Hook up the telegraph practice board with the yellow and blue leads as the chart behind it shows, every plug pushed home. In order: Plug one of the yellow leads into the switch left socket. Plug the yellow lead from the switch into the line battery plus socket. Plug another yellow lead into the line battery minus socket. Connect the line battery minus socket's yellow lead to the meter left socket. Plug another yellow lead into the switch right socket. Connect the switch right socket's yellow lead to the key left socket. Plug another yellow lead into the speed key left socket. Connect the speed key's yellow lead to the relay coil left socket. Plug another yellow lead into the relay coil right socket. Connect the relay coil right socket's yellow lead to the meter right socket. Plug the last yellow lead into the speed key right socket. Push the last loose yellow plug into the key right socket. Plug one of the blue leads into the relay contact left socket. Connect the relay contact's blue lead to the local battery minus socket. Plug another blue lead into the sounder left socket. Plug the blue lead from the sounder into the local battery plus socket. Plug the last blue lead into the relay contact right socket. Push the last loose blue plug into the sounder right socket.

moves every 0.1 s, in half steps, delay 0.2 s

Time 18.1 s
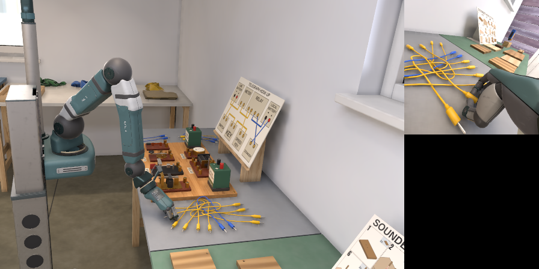C519 R486691547531592522562498421002t518533606i518558608m506544567e432558565

R509500488477464520500t499499500i500499499m500500502
R509500491476464518500t499500500i500498500m500500502
R510500490476464515500m500500502
R511500492475464513500m500500502
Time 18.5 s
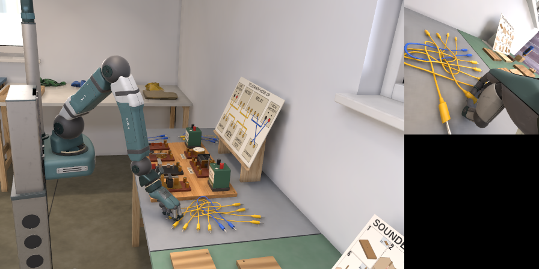C519 R487691544511599511580497440003t518533606i518558608m506544568e431557565

R512500493474462512500m500500502
R512500493474462510500m500500502
R512500493473464508500
R513502495472464506500
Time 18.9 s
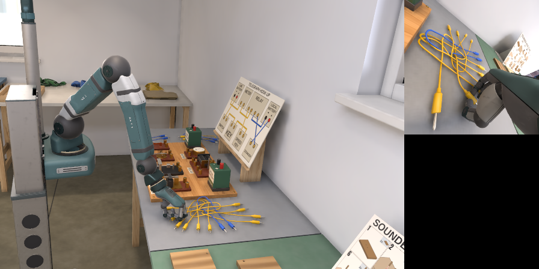C519 R489691542500600493594497466003t518533606i518557608m506544571e431557566

R512502498470464503500
R512502498469464501500m500500501
R512502498469466501500
R512502500468468499500
